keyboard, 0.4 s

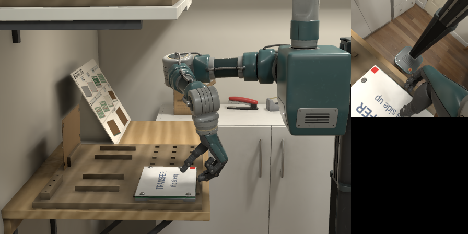R 63 521 1538, -50 86 8, 86 49 11, 41, tips 8 -3 124, 23 55 125, 7 51 125, -10 43 56, -21 42 51. Base. Camera 571, 0 23 97, 100 1 0

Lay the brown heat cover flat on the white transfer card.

> d8 r32 z2 thumb -1 -2 0
